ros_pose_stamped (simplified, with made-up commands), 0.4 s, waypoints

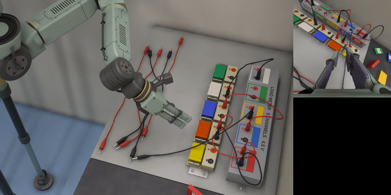R 730 -153 127, 71 -6 -70, 18 -95 26, 21. Base. Camera 621 -873 1084, 1 64 -77, 100 -2 -1
pose: {position: {x: 0.7304, y: -0.1530, z: 0.1269}, orientation: {x: 0.913, y: 0.133, z: 0.376, w: 0.086}}
gripper: {position: 0.0214}
base: {forward: 0.0000, left: 0.0000, turn_left: 0.000}

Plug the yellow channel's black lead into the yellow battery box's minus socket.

pose: {position: {x: 0.6742, y: -0.1830, z: 0.1004}, orientation: {x: 0.976, y: 0.118, z: 0.171, w: 0.059}}
base: {forward: 0.0001, left: 0.0000, turn_left: 0.000}
